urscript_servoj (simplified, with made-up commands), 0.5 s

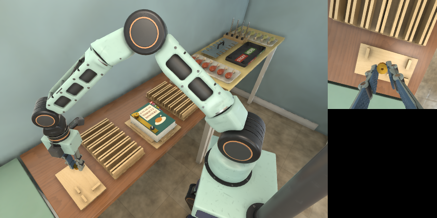R joints 7 46 32 93 -30 49 -63, 552 142 84, 1 0 -100, -98 -17 -1, 24. Torso joints 431. Base. Camera 122 378 744, 24 -68 -69, -93 -36 2
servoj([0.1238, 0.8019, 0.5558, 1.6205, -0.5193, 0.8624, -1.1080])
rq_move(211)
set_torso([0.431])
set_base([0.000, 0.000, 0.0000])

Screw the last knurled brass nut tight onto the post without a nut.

servoj([0.4208, 0.6082, 0.6634, 1.9291, -0.5209, 0.7856, -1.4755])
rq_move(253)
set_base([0.000, 0.000, 0.0001])
